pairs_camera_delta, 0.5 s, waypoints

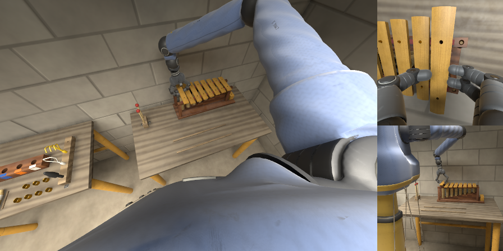R -57 -258 977, 16 46 87, -93 38 -3, 32, tips 0 -29 159, 15 26 159, -15 26 159. Base. Head -16 58. Camera 924, 0 -52 -85

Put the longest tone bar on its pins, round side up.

position x=-2 y=+7 z=+9 grip=-15 thumb thumb_x=+0 thumb_y=+12 thumb_z=-7 index index_x=+0 index_y=-8 index_z=-3 middle middle_x=+0 middle_y=-7 middle_z=-2 | base forward=+0 left=+0 turn_left=+0.0
